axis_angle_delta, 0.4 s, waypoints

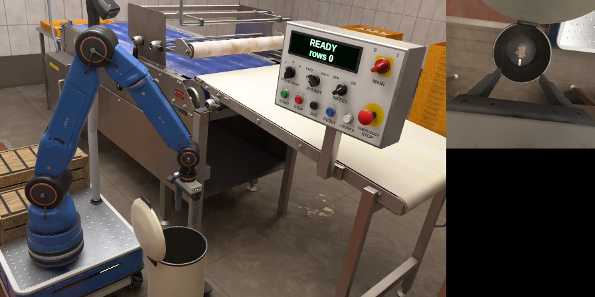R 580 347 485, 0 1 -100, -100 4 0, 104. Camera 1664 -463 1437, -67 60 -43, 64 77 8

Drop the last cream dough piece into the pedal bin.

position: 0.0 -1.4 5.4; rotation: -0.81 0.55 -0.20 0.2
